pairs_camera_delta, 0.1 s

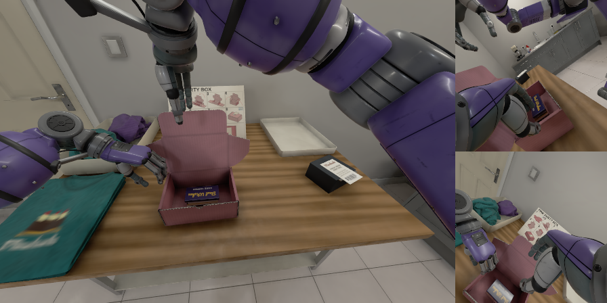R -107 -87 328, -1 80 60, -29 -58 76, 50, tips 15 14 124, 21 79 125, 4 79 125, -12 80 121. L -216 85 434, 27 77 58, -96 26 10, 32, tips 15 -23 125, 21 -71 125, 4 -70 126, -12 -71 122. Base. Camera 464, 0 -81 -59

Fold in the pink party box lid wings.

R: position x=-7 y=-30 z=+40 rotation rx=+0.2 ry=+1.0 rz=+0.4 grip=+1 thumb thumb_x=+0 thumb_y=+0 thumb_z=+0 index index_x=+0 index_y=+0 index_z=+0 ring ring_x=+0 ring_y=+0 ring_z=+0 | L: position x=+13 y=+2 z=+25 rotation rx=+0.2 ry=+0.4 rz=+0.2 grip=+1 thumb thumb_x=+0 thumb_y=+0 thumb_z=+0 middle middle_x=+0 middle_y=+0 middle_z=+0 ring ring_x=+0 ring_y=+0 ring_z=+0
